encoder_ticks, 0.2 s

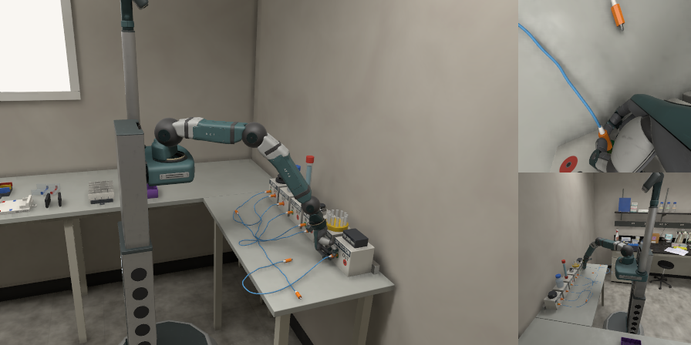R joints 31 81 63 10 -145, 642 -387 43, 51 -70 -50, -5 56 -83, 1, tips 20 35 105, 19 57 108, 7 46 62. Torso joints 859. Camera -188 -1581 897, 35 87 -34, 93 -36 4
2400,2965,2770,2160,394,1,20,35,105,19,57,108,7,46,62,859

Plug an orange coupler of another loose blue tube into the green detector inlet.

2398,2959,2779,2155,397,0,21,59,90,24,34,90,7,46,62,860
